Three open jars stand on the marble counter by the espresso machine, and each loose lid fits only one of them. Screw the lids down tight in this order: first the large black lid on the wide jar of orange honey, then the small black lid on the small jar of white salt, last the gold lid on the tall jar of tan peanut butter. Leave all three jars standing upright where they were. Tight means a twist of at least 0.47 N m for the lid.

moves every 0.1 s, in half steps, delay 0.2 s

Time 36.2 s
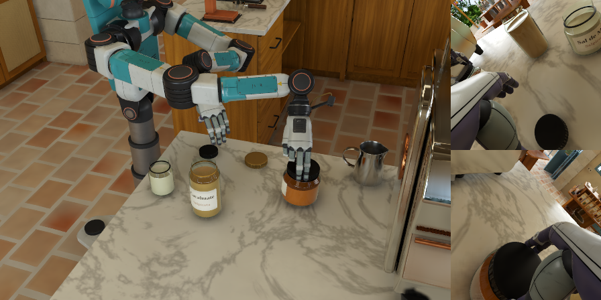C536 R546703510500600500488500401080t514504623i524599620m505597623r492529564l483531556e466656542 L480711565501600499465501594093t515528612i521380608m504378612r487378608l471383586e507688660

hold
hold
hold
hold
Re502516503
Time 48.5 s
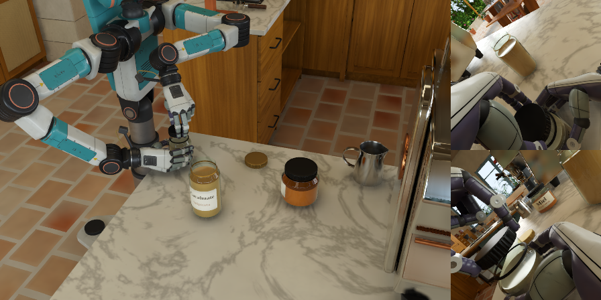C536 R458716559563516576577500437064t515507623i521587623m504585623r487586620l473587605e357652524 L457700558500600500458500591052t516488623i524421623m506419623r492471564l483469556e505656641

Rt501541488i500474498m501486497l500498501 L498506501t502463488i497524496m499522494
L498508501t503459485i497527495m499525493
L499510503t504455482i497529493m499527491
Rt501540489i500475498m500486498l500498501 L501510502501500502500
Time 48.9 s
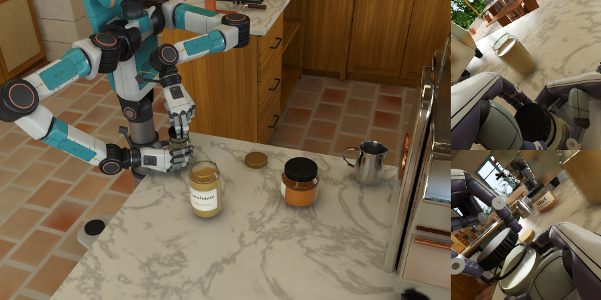C536 R458716559563516576577500437064t515507623i521587623m504585623r487586620l473585605e357652524 L458701558500600500458500591053t515488623i524421623m507419623r492471564l483469556e505656641

L500510500i496528494
L498508501500518500500t503460486i496525495m499524493
L498506501500552500500t503463488i496523496m499521494
Rt501538490i500476499m500487498l500498500 L499506503500578500500t502466490i497521497m500520495
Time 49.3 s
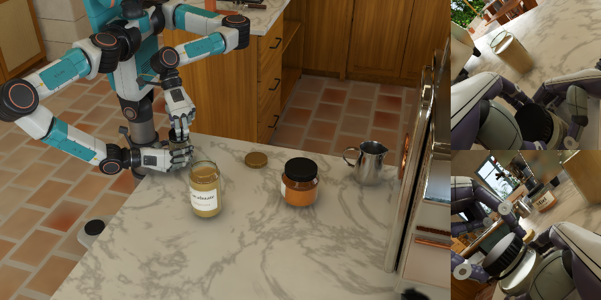C536 R458716559563516576577500437063t515507623i521586623m504585623r487586620l473583606e357652524 L458703558499600500458500591052t515488623i525422623m507420623r492471564l483469556e505658641

Ri500477499 L499506503498588501500t501468491m500519496e524504541
Rt500537490l500499500 L498506504498588501500i498521497
Rl500503499 L498506504498584501500t501465489i498523496m500520495e508492512
Rt500538490i500476499l500504499 L498506501498582501500t502460486i498526495m500524493
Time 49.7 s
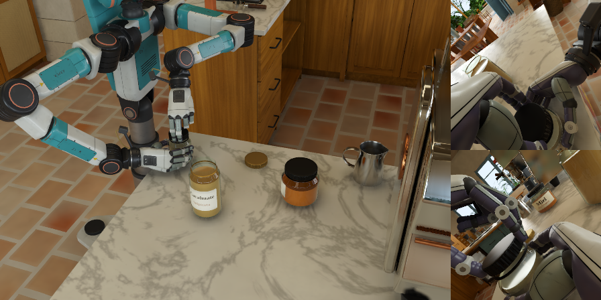C536 R458716559563516576577500437064t515507623i521587623m504585623r487586620l472583606e357652524 L457704558500600501507499600053t516488623i523421623m506420623r492471564l483469556e509658648

L498506501498582501500t503455483i498529494m500527492e491522487
Rr501495500l500504499 L498506501500584500500t503454481m500527491
R498498501500498500500t501539489i500475498m500486498 L499506503500588500500i497529493e473518458
Rt501541489i500474498 L498504501499582503500t502455483i496529494m499526492e470506457
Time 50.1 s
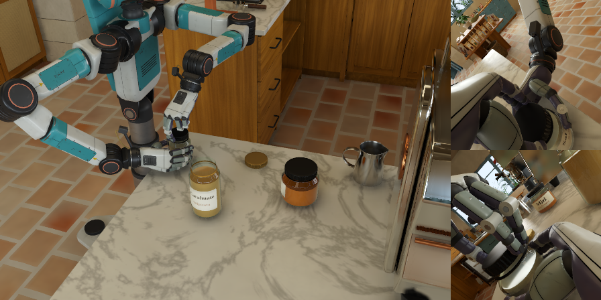C536 R458716559563516576577500436064t515507623i521587623m504585623r487586620l473586605e357653524 L457704559500600500564500577052t516487623i524421623m507419623r492471564l483469556e509659649

L498502501499550503500t502457483i496528494m499525492
L498498501t501460485i497526495m499524493
Rt501540489i500476498 Lt501464488i497523496m499521494
Lt500467490i497522497m499520495
